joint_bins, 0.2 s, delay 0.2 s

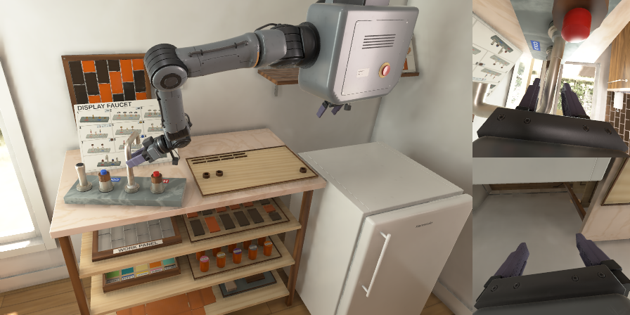R joints 107 -7 146 127 44 -41 162, 390 -359 189, 47 0 -88, 0 100 0, 94. L joints 63 84 -122 105 10 -69 132, 364 642 164, 42 76 -50, -87 49 -1, 43. Torso joints 613. Base. Camera -730 846 766, 75 -45 -48, -49 -87 4

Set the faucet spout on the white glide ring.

128 128 128 128 128 128 128 255 129 135 121 149 179 116 80 116 128 128 128 128
